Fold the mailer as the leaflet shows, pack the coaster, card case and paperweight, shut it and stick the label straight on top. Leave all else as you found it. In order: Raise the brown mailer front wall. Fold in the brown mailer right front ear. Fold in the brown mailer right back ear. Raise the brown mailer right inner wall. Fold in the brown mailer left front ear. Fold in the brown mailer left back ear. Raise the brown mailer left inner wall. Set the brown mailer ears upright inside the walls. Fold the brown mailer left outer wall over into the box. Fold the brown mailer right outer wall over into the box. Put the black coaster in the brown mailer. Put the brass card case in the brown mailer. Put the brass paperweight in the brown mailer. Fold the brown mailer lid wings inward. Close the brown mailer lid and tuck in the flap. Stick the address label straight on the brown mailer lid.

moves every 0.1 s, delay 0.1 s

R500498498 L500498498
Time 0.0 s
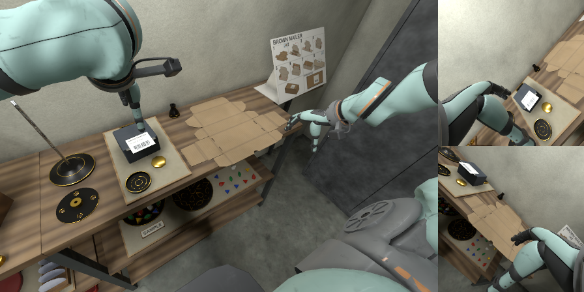C548 R558592343500600500450500587081t513490603i518589604m503590605e589493279 L454561328500600500550500413081t513510603i518411604m503410605e404529266 E470543

R500495498 L500495498e502484497
R500488498e501490501 L500488497e505456488
R500481498501500500500e501484501 L500480497501500500500e508443484
R500480498e501482503 L500479497e510449485
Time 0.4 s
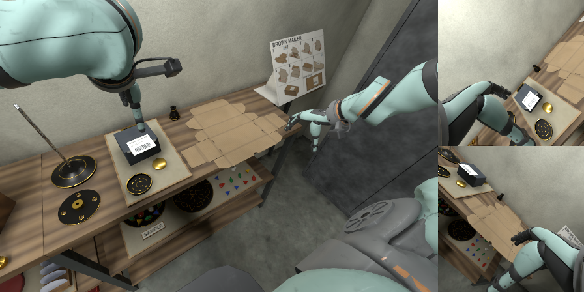C547 R557591344500600500450500587081t513490603i518589604m503590605e588494279 L454561328500600500550500413081t513510603i518411604m503410605e404523264 E470543

R500485498e500486505 L499485498e510462490
Re500493505 L498494500e508476494
L498500501e505491498
R499500500
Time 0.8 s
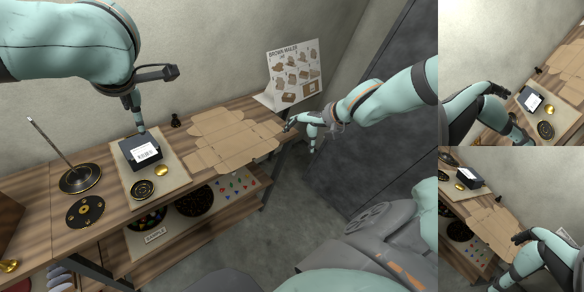C546 R556593347500600500450500587081t513490603i518589604m503590605e587494283 L452563331500600500550501413081t513510603i518411604m503410605e406511262 E470543

hold
R499497498500500500500 L500497498500500500500
hold
B501496500
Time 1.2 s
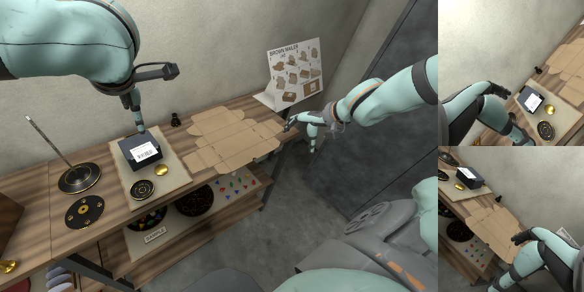C546 R556592346500600500450500587081t513490603i518589604m503590605e587493282 L452562331500600500550500413081t513510603i518411604m503410605e407510261 E470543

B502488501
B503479501
R504501502 B504472501
B506464502
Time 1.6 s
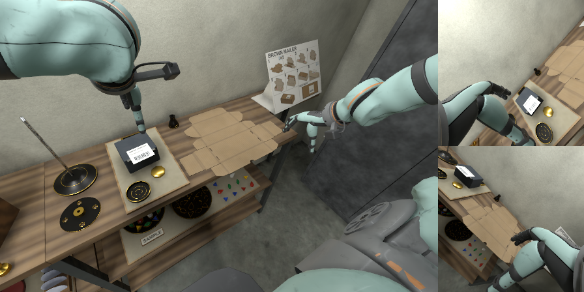C546 R556592347500600500450500587081t513490603i518589604m503590605e587494283 L453562331500600500550500413081t513510603i518411604m503410605e408510262 E470543

B507457502
B508451502
B509445503
B510441503
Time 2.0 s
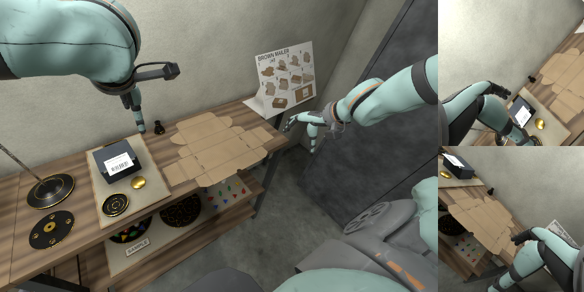C546 R556592347500600500450500587081t513490603i518589604m503590605e585493281 L453562331500600500550500413081t513510603i518411604m503410605e405510260 E470543

B510438503
B510435503
B511433504
B511432504
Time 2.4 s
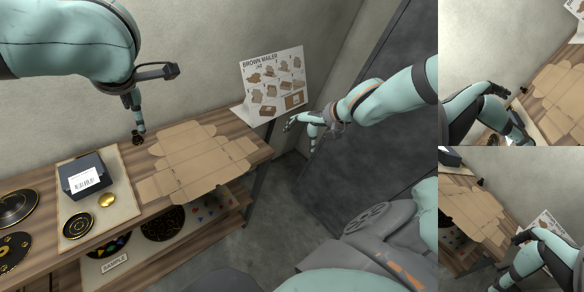C546 R556592347500600500450500587081t513490603i518589604m503590605e584493280 L453562331500600500550500413081t513510603i518411604m503410605e405510259 E470543

B511433503
B510435503
B510438503
B509442503
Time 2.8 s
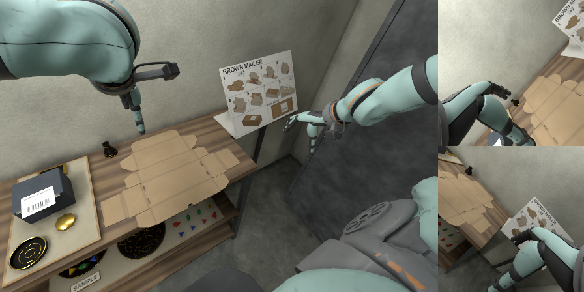C546 R556593346500600500450500587081t513490603i518589604m503590605e584493280 L452562331500600500550500413081t513510603i518411604m503410605e404510259 E470543

B509447503
B508453502
B507459502
B505466502
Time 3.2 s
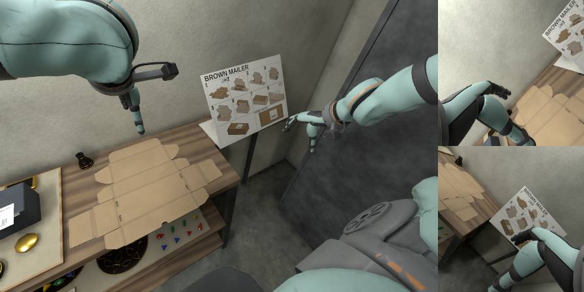C547 R555592346500600500450500587081t513490603i518589604m503590605e584493280 L452562330500600500550500413081t513510603i518411604m503410605e404510259 E470543

B504473501
L498498496 B503481501
B502490501
hold
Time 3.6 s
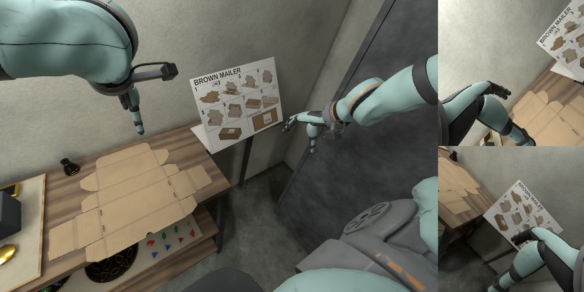C547 R555593346500600500450500587081t513490603i518589604m503590605e585493281 L452562330500600500550500413081t513510603i518411604m503410605e405510260 E470543

hold
hold
hold
hold
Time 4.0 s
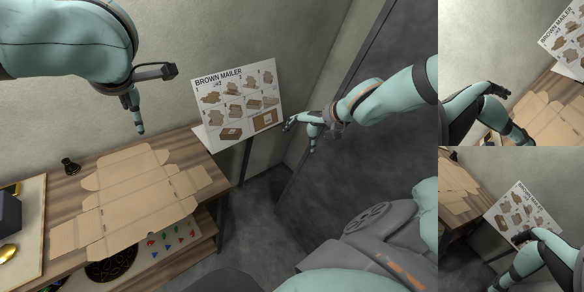C546 R556592346500600500450500587081t513490603i518589604m503590605e587493283 L452562331500600500550500413081t513510603i518411604m503410605e407510262 E470543

L502499500 E501500
E516503
E545509
E578515
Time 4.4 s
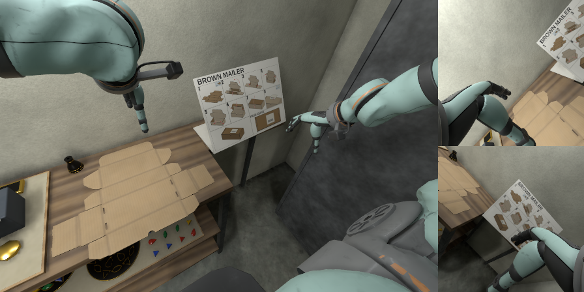C547 R560592344500600500453500588081t513490603i518589604m503590605e588493279 L456562332500600500547500412081t513510603i518411604m503410605e408510264 E472543

E603520
E610521
E597519
E566513
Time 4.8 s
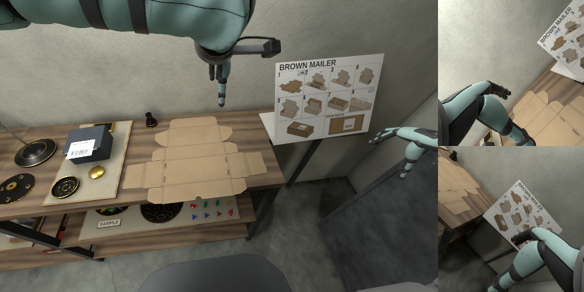C552 R602590309500600500494500600081t513490603i518589604m503590605e601491237 L502560340500600500506500400081t513510603i518411604m503410605e431508298 E496548

hold
hold
hold
hold
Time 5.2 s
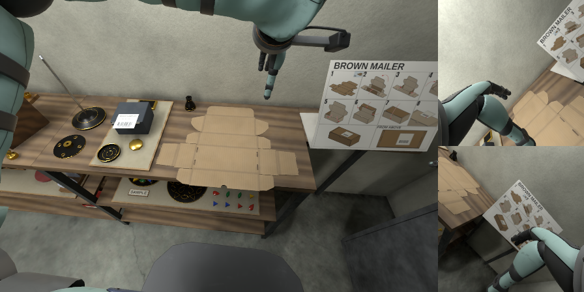C554 R614590290500600500511500599081t513490603i518589604m503590605e601491220 L520559338500600500489500401081t513510603i518411604m503410605e443507308 E506550

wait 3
L499499499500501500500
L499502498498504501500
L499507497495509503500
L498513497493514504500e495522511
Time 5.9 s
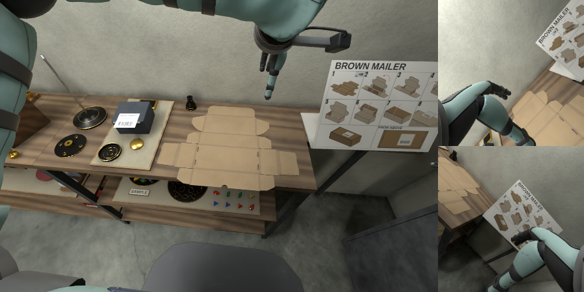C554 R614590290500600500511500599081t513490603i518589604m503590605e601490220 L521560338499600499486499401081t513510603i518411604m503410605e443508309 E506550

L497518497491520505500e491534515
L495521497489525505500e489539515
L493523499488529503500e488545513
L490525501489532501500e484552512
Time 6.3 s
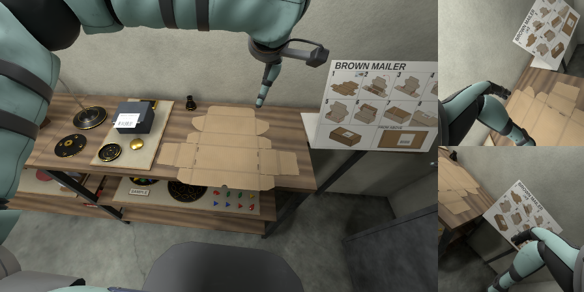C554 R614590290500600500511500599081t513490603i518589604m503590605e601490220 L520568336489599487459484410081t513510603i518411604m503410605e440520314 E506550

L485527504491534498500e483558509
L481529507493535495500e478559503
L477532510496534492500e479559498
L473533513499532490500e479558493
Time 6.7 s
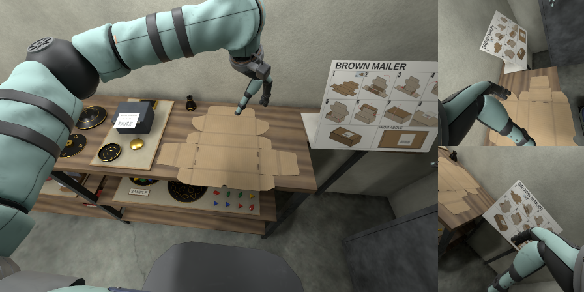C554 R614590289500600500511500599081t513490603i518589604m503590605e601490219 L514580338483597480421475445081t513510603i518411604m503410605e432545318 E506550

L469535513501529489500e479557488
L467537513503526488500e479554483
L466537512505522488500e480548480
L467535510507517489500e482540479
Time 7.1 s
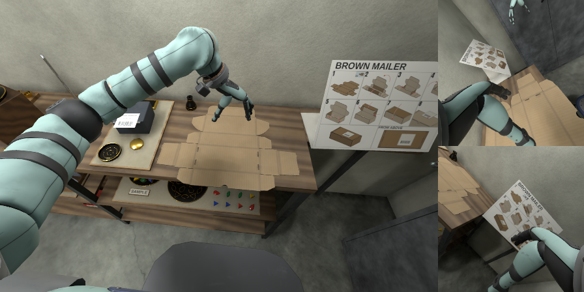C554 R614589289500600500511500599081t513490603i518589604m503590605e601490219 L502596344492599487402490485081t513510603i518411604m503410605e422570313 E506550

L470531507507514490500e485533480
L475525505506510492500e489525483
L480519503505507495500e492518487
L488511501504504497500
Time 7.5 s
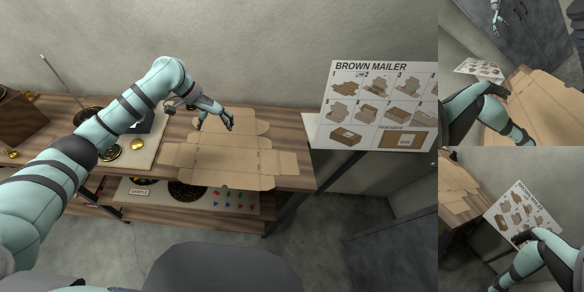C554 R614589289500600500511500599081t513490603i518589604m503590605e601490220 L490610349506600496400507506081t513510603i518411604m503410605e415585304 E506550

L495504500502502499500
hold
L499498499
hold
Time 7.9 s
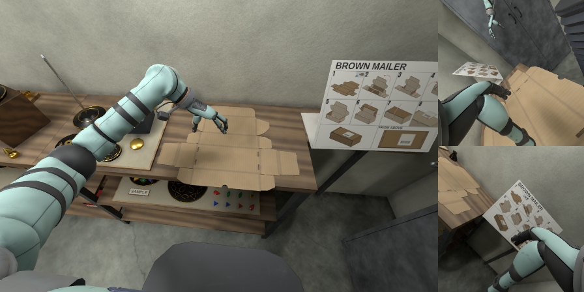C554 R614589289500600500511500599081t513490603i518589604m503590605e601490220 L487614349509600499401509511081t513510603i518411604m503410605e413588302 E506550

hold
hold
L499498499
L499497498
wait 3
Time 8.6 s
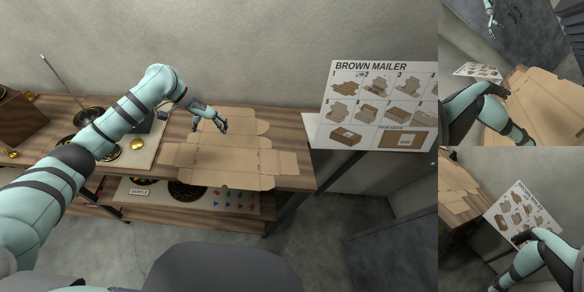C554 R614589289500600500511500599081t513490603i518589604m503590605e601490220 L486613349509600499401509511081t513510603i518411604m503410605e413587302 E506550

R499499499
R498503500
R495508501499499501500
R493514502499498501500
R491520503499497501500
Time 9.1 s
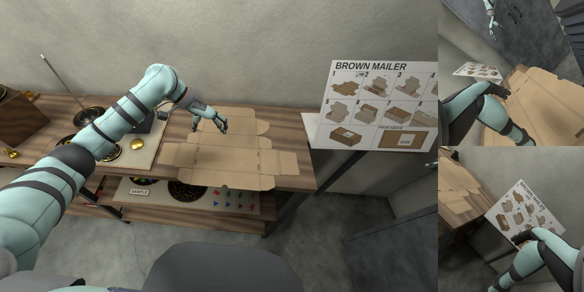C554 R613592290499600499510501600081t513490603i518589604m503590605e603492220 L487613349509600499401509511081t513510603i518411604m503410605e413587302 E506550

R487525505499497502500
R482529508500496502500
R476531510500495502500
R471533512500495502500
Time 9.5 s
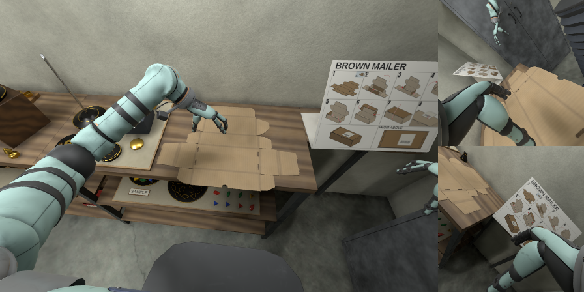C554 R606605293496600498504502600081t513490603i518589604m503590605e616505220 L486613349509600499401509511081t513510603i518411604m503410605e413587302 E506550

R465532515502495502500
R458529518503495502500
R452525521504494502500
R447521522505494502500
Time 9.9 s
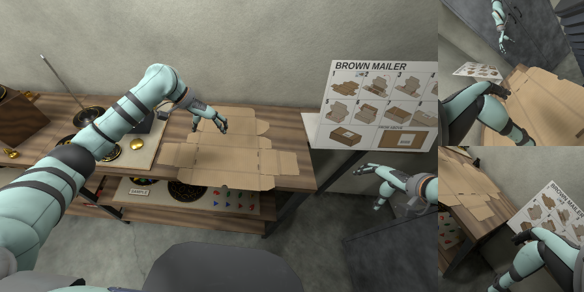C554 R590619301493600500496500600081t513490603i518589604m503590605e628531225 L486613349509600499401509511081t513510603i518411604m503410605e413587302 E506550

R443516522506495502500
R440509521507496503500e490574526
R439503520507496503500e481572526
R437500516508495501500e473568527
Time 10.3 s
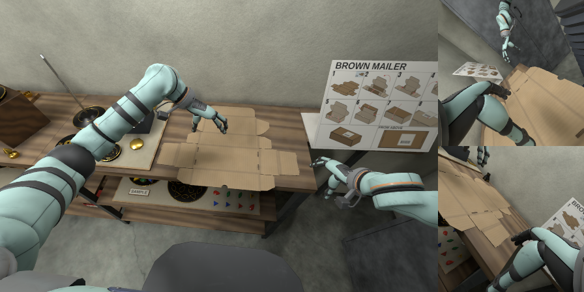C554 R565626311489599508489491599081t513490603i518589604m503590605e628564236 L486613349509600499401509511081t513510603i518411604m503410605e413587302 E506550

R435498510510494500500e466561527
R433495504511493499500
R434490500511492498500
R439485497512493499500
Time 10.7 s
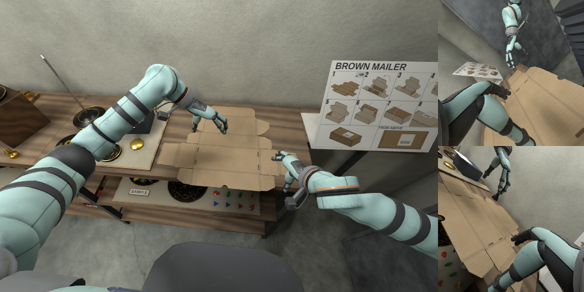C554 R537625316489597521479477595081t513490603i518589604m503590605e614591248 L487613349509600499401509511081t513510603i518411604m503410605e413587302 E506550

R447481495511494500500
R456480495510495501500
R465482495508497501500
R474485495506498501500e478510511
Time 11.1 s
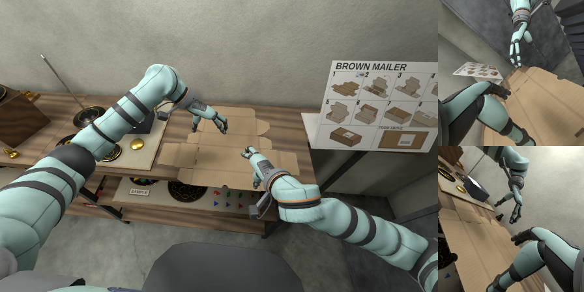C554 R515617315487593535472463588081t513490603i518589604m503590605e597605256 L487613349509600499401509511081t513510603i518411604m503410605e413587302 E506550

R483489496504498501500
R492494497502499500500
R498497498501500500500 L500498499
hold
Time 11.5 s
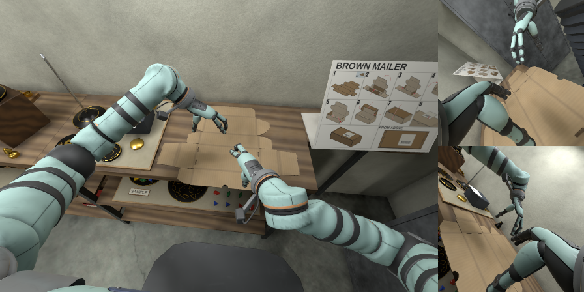C554 R508613314487591540471458586081t513490603i518589604m503590605e590608259 L487613349509600499401509511081t513510603i518411604m503410605e413587302 E506550

R501499499
hold
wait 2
R500498498
hold
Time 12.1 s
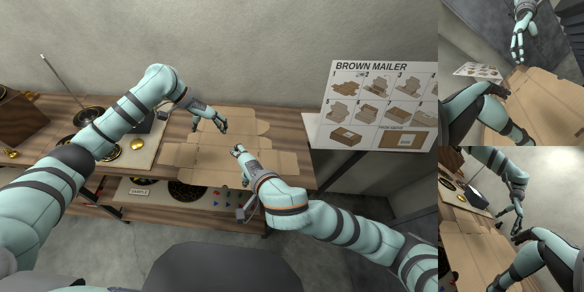C554 R509614314486591540471458586081t513490603i518589604m503590605e590608259 L486613349509600499401509511081t513510603i518411604m503410605e413587302 E506550

hold
R500498499
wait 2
Ri499500500m500496500
Ri498500500m500476497
Ri496500500m501455480
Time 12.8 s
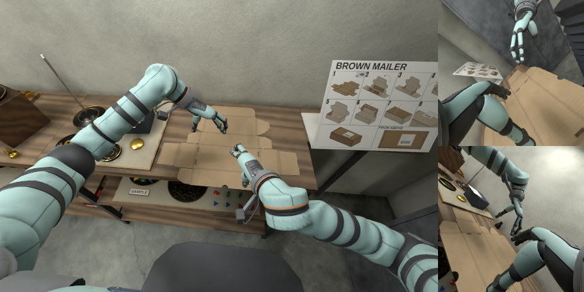C554 R509613314486591540471458586081t513490603i518589604m503589605e590608259 L486613349509600499401509511081t513510603i518411604m503410605e413587302 E506550

Ri496500500m501455466
Rm501473462
Rm501490479
hold
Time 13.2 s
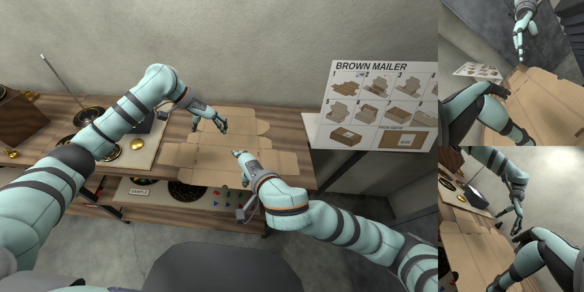C554 R509613314486591540471458586062t513490603i514588604m504539574e590608259 L486613349509600499401509511081t513510603i518411604m503410605e413587302 E506550

Rm500499496
R500500499t500502501i500498501m500500496 L500500499
R500509499t500507501i500493499 L500515499
R501519499t500510498i500488494 L501531499
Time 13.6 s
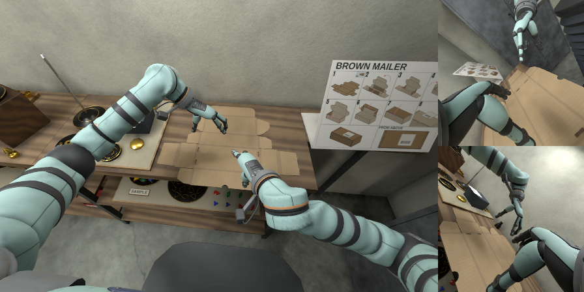C554 R509613314486591540471458586060t513490603i513587604m505536563e590608259 L486613349509600499401509511081t513510603i518411604m503410605e413587302 E506550

R500524499t500512494i500487489 L501536498
R500524499i500489488e506499494 L501534498
R500524499i500491492 L500533499
R500523499t497498492i500497496 L500531499
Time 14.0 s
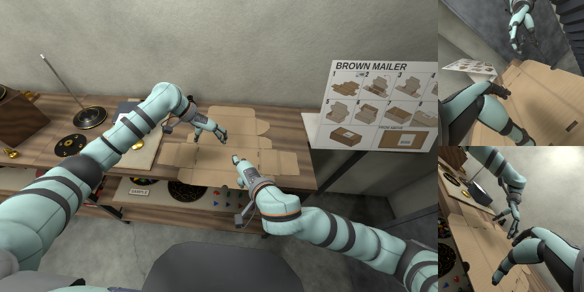C554 R509624314486591540471458586034t516507603i513570595m505537562e592609255 L487628349509600499401509511081t513510603i518411604m503410605e416594298 E506550

R500515499500499500500i500498499 L500519499
Rt499499488
Rt499502493 L500499499
Rt499503495
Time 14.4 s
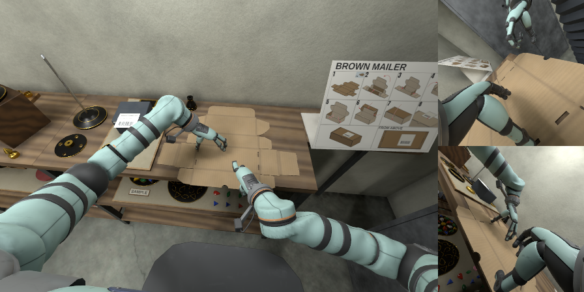C554 R509631314486591540470458586032t513507596i513566591m505537562e592609254 L487638349509600499401509511081t513510603i518411604m503410605e418597296 E506550

Rt500504497
Rt500504499
Ri501495499
Rt500501500i500499500 L501498499
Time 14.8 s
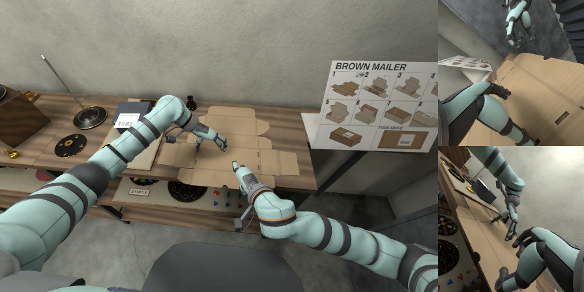C554 R509631314486591540470458586028t513511591i513566591m505537562e592609254 L487638349509600499401509511081t513510603i518411604m503410605e418597296 E506550

Rt500501500i500501500
hold
hold
hold
L499503499
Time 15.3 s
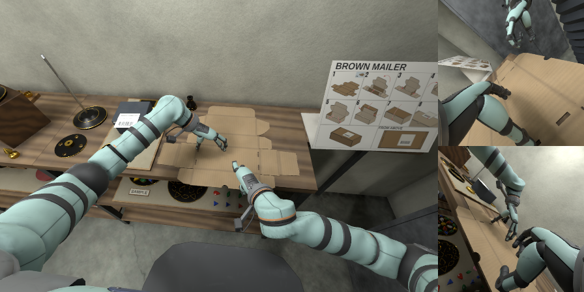C554 R509631314486591540470458586026t513513591i513565591m505537562e592609254 L487638349509600499401509511081t513510603i518411604m503410605e418597296 E506550

L498507498
L498508498
L500507498
L506506498
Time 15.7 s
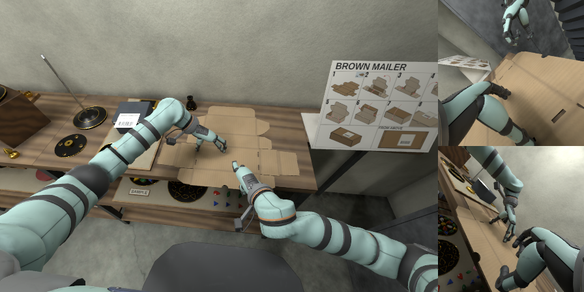C554 R509631314486591540470458586026t513513591i513566591m505537562e592609254 L487640349509600499401509511081t513511603i518411604m503410605e418598295 E506550

L513506498
R500499500 L517504498t502495502
L519502497t502491504
L520502496t502488505
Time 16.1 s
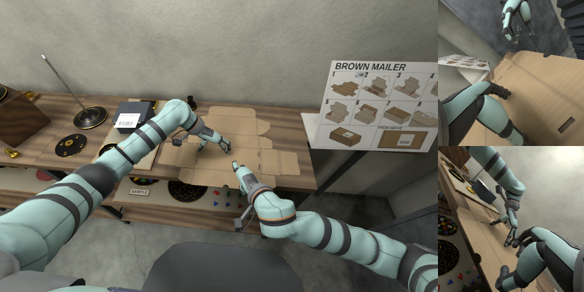C554 R509631315486591540470458586026t513513591i513566591m505537562e593609254 L491641349507600499401507511081t512519600i518411604m503410605e422598297 E506550

L520503496500500499500t501486505
L511506498501499503500t501484506
L502510498501500507500t501482506
L499511499500500505500t501482505
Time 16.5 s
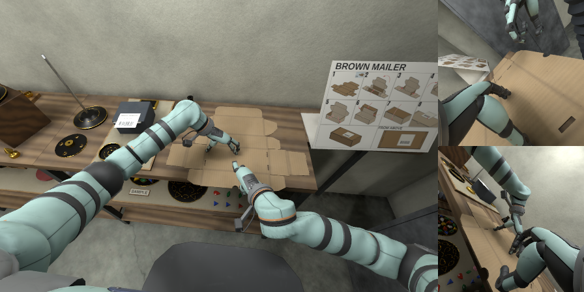C554 R509630315486591540470458586026t513513591i513566591m505537562e593609254 L498641348505600500401505510081t513517601i518411604m504409604e427598298 E506550

Lt501485504m500503502
Lt502486504m500505503
Lm500506503
R502502501 Lm500506504
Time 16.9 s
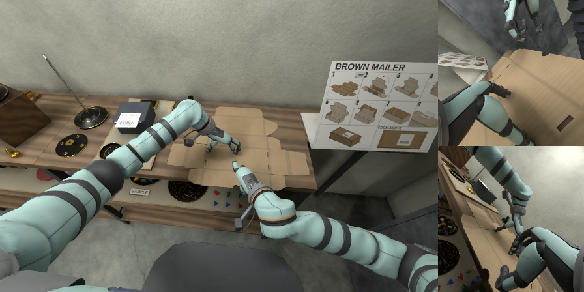C554 R509631315486591540470458586026t513513591i513566591m505537562e593609255 L498641349503600501401502510081t512512603i518410604m503407603e427598299 E506550

R510515501 Lt502486504m500507504
R518528502e515494490 Lt502486504i500501501m500508504
R521531504e516493492
R519528507e512494495 Lt502486503m500509503
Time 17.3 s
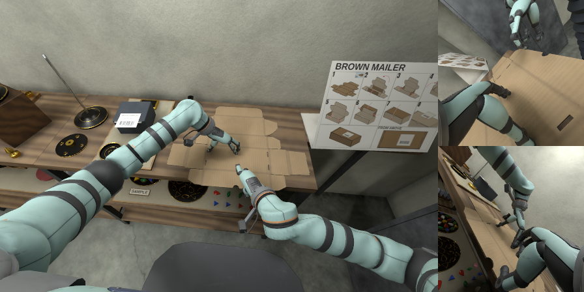C554 R513637315486591540470458585026t513513591i513566591m505537562e597608252 L498641349503600501401503510081t513511603i518411604m504407604e427598299 E506550

R513517514 Lm500510503
R506504518 L500512499499500504500i500498499
R502494513 Lm499511503
R500487506499500500500 L500512499i500497499
